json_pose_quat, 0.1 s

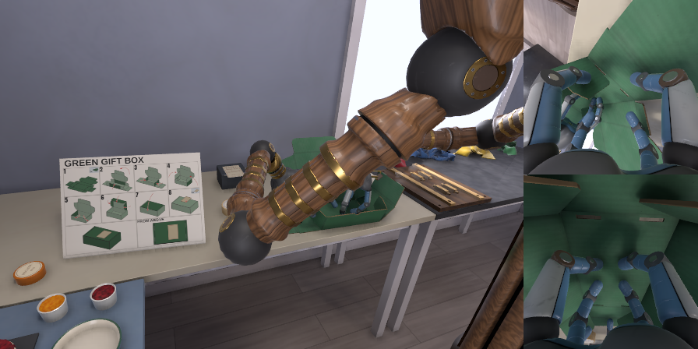R 567 -10 21, 2 17 -99, -68 72 11, 49, tips 0 -32 175, 32 -1 175, 0 36 177, -37 0 178. L 575 168 63, -5 -62 -78, 6 78 -63, 100, tips 0 60 179, 61 1 179, 0 -60 179, -60 0 179. Base. Camera -239 662 632, 84 -32 -44, -34 -94 4
{"right": {"position": [0.567, -0.010, 0.021], "rotation": [0.041, -0.364, 0.928, 0.075], "gripper": 0.049, "thumb": [0.000, -0.032, 0.175], "index": [0.032, -0.001, 0.175], "middle": [0.000, 0.036, 0.177], "ring": [-0.037, 0.000, 0.178]}, "left": {"position": [0.575, 0.168, 0.063], "rotation": [0.014, -0.035, -0.943, 0.332], "gripper": 0.100, "thumb": [0.000, 0.060, 0.179], "index": [0.061, 0.001, 0.179], "middle": [0.000, -0.060, 0.179], "ring": [-0.060, 0.000, 0.179]}, "base": [0.000, 0.000, 0.000]}

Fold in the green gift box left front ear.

{"right": {"position": [0.564, -0.007, 0.012], "rotation": [0.037, -0.363, 0.927, 0.088], "gripper": 0.054, "thumb": [0.000, -0.037, 0.178], "index": [0.038, 0.000, 0.178], "ring": [-0.035, 0.000, 0.177]}, "left": {"position": [0.579, 0.154, 0.066], "rotation": [0.012, -0.031, -0.927, 0.373], "gripper": 0.101, "index": [0.059, 0.000, 0.179]}}
